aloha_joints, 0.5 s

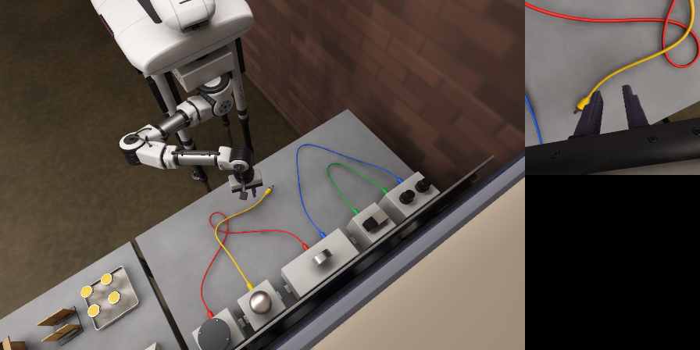R joints 82 99 -78 133 97 -90 72, 599 -93 115, 13 -4 -99, -34 -94 0, 28. Torso joints 621. Base. Camera 1042 -269 1177, -40 22 -89, 55 83 -5
[1.432, 1.725, -1.369, 2.321, 1.696, -1.567, 1.257, 0.25, 0.621, 0.000, 0.000, 0.000]

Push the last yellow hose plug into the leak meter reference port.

[1.453, 1.646, -1.345, 2.355, 1.665, -1.526, 0.698, 0.25, 0.621, 0.000, 0.000, 0.000]
